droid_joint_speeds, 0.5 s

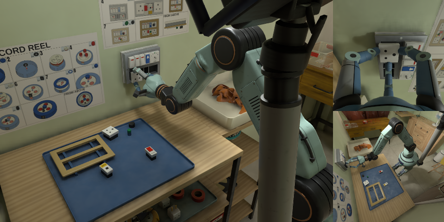R joints 1 28 106 -3 -56 32, 707 -3 179, 100 3 1, 1 -50 87, 40, tips 0 -30 146, 28 17 146, -19 11 145. Torso joints 149. Base. Camera -199 530 663, 68 -51 -53, -59 -81 1

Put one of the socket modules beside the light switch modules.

[0.00, 0.02, -0.04, 0.00, 0.02, 0.00, 0.82, 0.000, 0.000, 0.000, 0.000, 0.000, 0.000, -0.002, 0.001, 0.000, 0.000, 0.000, 0.000, 0.000]
